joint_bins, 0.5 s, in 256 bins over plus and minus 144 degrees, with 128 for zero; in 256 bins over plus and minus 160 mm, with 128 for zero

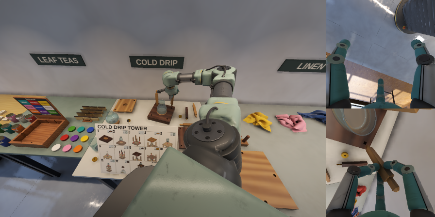R joints 65 87 -80 95 79 -86 117, 391 -696 189, 14 -51 -85, 22 -82 53, 14, tips 0 -12 144, 16 7 145, -15 7 146. L joints 110 26 68 127 33 109 79, 96 538 373, 0 0 -100, 0 -100 0, 142, tips 0 82 147, 71 -41 147, -71 -41 147. Torso joints 418. Base. Head -57 43. Camera 69 -70 698, 40 -61 -69, -84 -55 0

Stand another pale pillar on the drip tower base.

127 127 127 127 126 130 128 0 128 128 128 128 128 128 128 128 128 128 128 128 128 128 128 128 255 128 128 128 128 128 128 128 128 128 128 128 128 128 128 128
